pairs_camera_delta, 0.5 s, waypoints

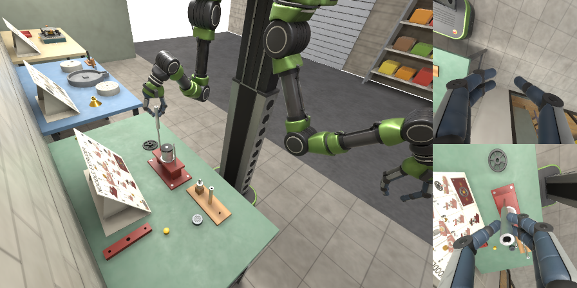R -279 -143 933, -9 75 66, 86 -27 43, 7, tips 0 -14 145, 12 11 147, -12 10 146. L 558 153 624, -9 75 65, 83 41 -37, 30, tips 0 24 146, 12 -23 147, -12 -23 147. Base. Camera 856, 9 -75 -65

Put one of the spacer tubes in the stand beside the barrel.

R: position x=-1 y=+5 z=+4 rotation rx=-0.2 ry=+0.4 rz=-0.3 grip=-7 thumb thumb_x=+0 thumb_y=+4 thumb_z=-2 index index_x=+0 index_y=-6 index_z=-2 middle middle_x=+0 middle_y=-4 middle_z=-1 | L: position x=+0 y=+0 z=+0 grip=+1 thumb thumb_x=+0 thumb_y=+0 thumb_z=+0 index index_x=+0 index_y=+0 index_z=+0 middle middle_x=+0 middle_y=+0 middle_z=+0 | base forward=+0 left=+0 turn_left=+0.0
